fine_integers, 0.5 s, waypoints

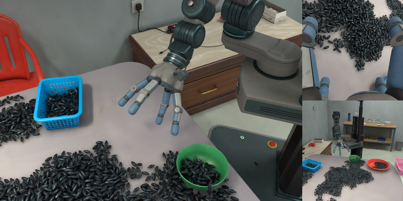R 407 405 872, 24 73 -64, 95 -31 0, 160, tips 0 -94 157, 94 0 157, 0 94 157, -94 0 158. Camera 207 971 1488, 23 -69 -68, -95 -32 0
40704,40467,87157,-20008,-14513,-9340,16040,0,-9396,15746,9364,0,15734,0,9373,15747,-9376,0,15755

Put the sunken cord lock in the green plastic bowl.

done
